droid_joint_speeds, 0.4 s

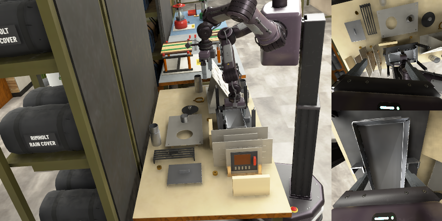R joints 73 -15 -121 84 -69 -16 87, 280 79 90, 6 -11 -99, 96 27 2, 101. L joints -23 134 38 129 -67 34 159, 379 232 440, 0 0 -100, 0 -100 0, 110. Torso joints 840. Base. Camera 3 1669 1061, 36 -80 -48, -93 -33 -14

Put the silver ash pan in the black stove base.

[0.01, 0.01, 0.01, 0.02, 0.00, -0.01, 0.01, 0.00, 0.00, 0.00, 0.00, 0.00, 0.00, 0.00, 0.00, 0.00, 0.000, 0.000, 0.000, 0.000]
